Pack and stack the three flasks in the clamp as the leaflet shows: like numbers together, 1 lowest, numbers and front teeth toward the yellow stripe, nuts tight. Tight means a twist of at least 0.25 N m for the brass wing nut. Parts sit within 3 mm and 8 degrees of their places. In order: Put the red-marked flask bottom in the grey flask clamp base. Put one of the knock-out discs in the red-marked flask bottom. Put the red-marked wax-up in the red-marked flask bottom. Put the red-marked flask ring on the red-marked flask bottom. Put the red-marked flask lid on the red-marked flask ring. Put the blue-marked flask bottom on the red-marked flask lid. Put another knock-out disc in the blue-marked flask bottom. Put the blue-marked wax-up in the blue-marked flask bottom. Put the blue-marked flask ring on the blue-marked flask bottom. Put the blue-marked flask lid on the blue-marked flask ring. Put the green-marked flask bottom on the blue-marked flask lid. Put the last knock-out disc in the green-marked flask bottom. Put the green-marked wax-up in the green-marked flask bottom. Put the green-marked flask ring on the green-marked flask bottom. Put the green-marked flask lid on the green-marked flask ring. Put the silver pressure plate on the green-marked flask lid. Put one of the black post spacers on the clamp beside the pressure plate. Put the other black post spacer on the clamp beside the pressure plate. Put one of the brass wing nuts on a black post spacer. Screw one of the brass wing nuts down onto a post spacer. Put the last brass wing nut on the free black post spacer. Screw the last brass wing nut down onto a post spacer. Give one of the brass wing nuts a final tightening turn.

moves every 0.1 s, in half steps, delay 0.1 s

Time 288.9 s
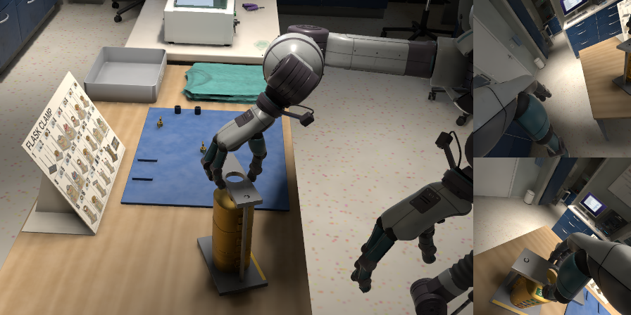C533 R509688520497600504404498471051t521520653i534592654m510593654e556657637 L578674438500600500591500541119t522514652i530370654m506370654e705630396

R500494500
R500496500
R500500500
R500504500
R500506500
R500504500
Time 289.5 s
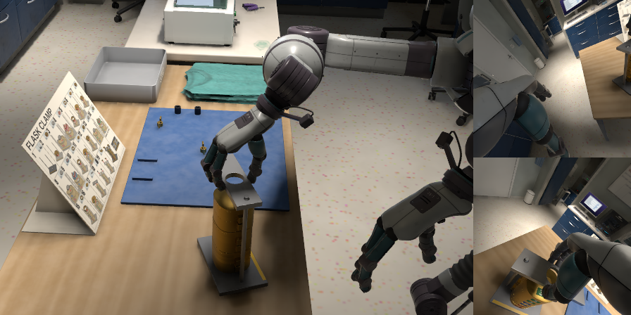C533 R509690520497600504404498472051t521520653i534592654m509593654e556658637 L578674438500600500591500541119t522514652i530370654m506370654e705630396

R502504499
R502504499
R502506499
R500506500t503538490m499481494
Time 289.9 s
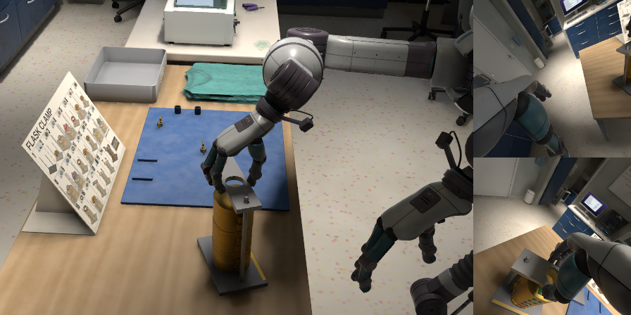C533 R509692520497600504404498471051t521520653i534592654m509593654e556659638 L578674438500600500591500541119t522514652i530370654m506370654e705630396

R501508502
R501508502e501500502
R502508499e501500502
R502504499
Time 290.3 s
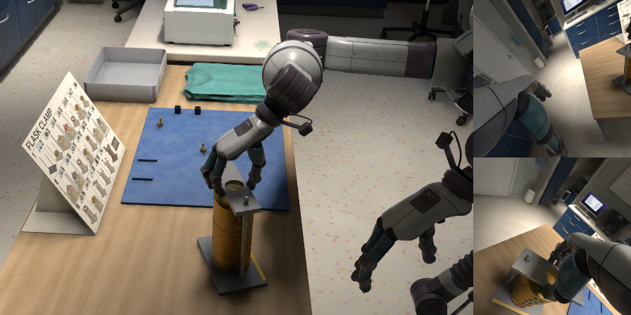C533 R509695520497600504404498471051t522520653i534592654m509593654e556660638 L578674438500600500591500541119t522514652i530370654m506370654e705630396

R502504499
R501504502
R500504500
R500504500
